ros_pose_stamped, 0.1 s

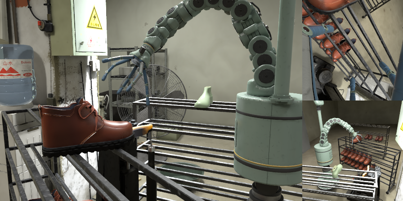R 588 279 1043, 36 57 -74, 86 -51 3, 145, tips 0 -79 191, 138 -45 165, 47 64 192, -46 64 192, -138 -45 165. Camera 2 1243 1165, 41 -90 -16, -91 -41 -1
pose: {position: {x: 0.5876, y: 0.2788, z: 1.0426}, orientation: {x: -0.807, y: -0.465, z: -0.322, w: 0.170}}
gripper: {position: 0.1453}
thumb: {thumb_x: 0.0000, thumb_y: -0.0785, thumb_z: 0.1911}
index: {index_x: 0.1380, index_y: -0.0449, index_z: 0.1653}
middle: {middle_x: 0.0467, middle_y: 0.0643, middle_z: 0.1915}
ring: {ring_x: -0.0462, ring_y: 0.0636, ring_z: 0.1918}
little: {little_x: -0.1385, little_y: -0.0450, little_z: 0.1651}

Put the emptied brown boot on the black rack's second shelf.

pose: {position: {x: 0.5589, y: 0.3261, z: 1.0404}, orientation: {x: -0.815, y: -0.452, z: -0.320, w: 0.172}}
index: {index_x: 0.1380, index_y: -0.0452, index_z: 0.1653}
middle: {middle_x: 0.0465, middle_y: 0.0641, middle_z: 0.1916}
ring: {ring_x: -0.0467, ring_y: 0.0636, ring_z: 0.1917}
little: {little_x: -0.1375, little_y: -0.0445, little_z: 0.1657}
